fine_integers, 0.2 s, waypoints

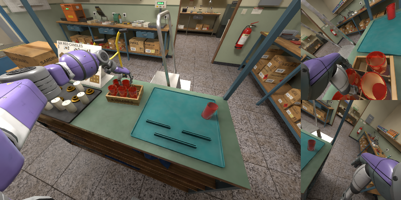R 301 -450 306, 0 0 -100, 97 -25 0, 96, tips 15 -12 123, 21 106 124, 4 106 125, -13 107 122. L 617 365 93, 1 1 -100, -81 59 0, 46, tips 15 -15 124, 23 -75 126, 6 -77 125, -10 -43 56. Base. Camera 139 26 508, 66 23 -72, 32 -95 0
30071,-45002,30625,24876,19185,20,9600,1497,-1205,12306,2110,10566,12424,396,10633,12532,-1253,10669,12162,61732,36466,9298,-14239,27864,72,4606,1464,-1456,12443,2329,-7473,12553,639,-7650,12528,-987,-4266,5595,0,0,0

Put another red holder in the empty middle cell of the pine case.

29971,-44968,30602,24751,19369,-57,9600,1492,-1200,12307,2113,10562,12425,393,10631,12533,-1256,10666,12164,61744,36457,9219,-14386,27865,-8,6863,1473,-400,12439,2335,-8866,12540,643,-8832,12526,-987,-4166,6095,0,-2,-1
